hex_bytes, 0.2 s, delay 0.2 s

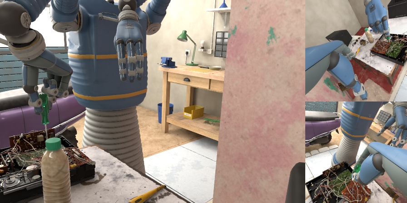R -353 229 807, -15 98 11, 36 -5 93, 6, tips 26 53 197, 30 99 199, 11 71 102, -18 61 94. L -114 146 1047, 0 100 0, -19 0 98, 154, tips 26 17 196, 37 -167 198, 7 -168 200, -22 -169 194. Camera 464, 1 25 97, 100 -2 0

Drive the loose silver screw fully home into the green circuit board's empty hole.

8037F380570A7C0D19FF68008008008008008008008008008008008008067FD801800800800000800800800800800800800800800800800800
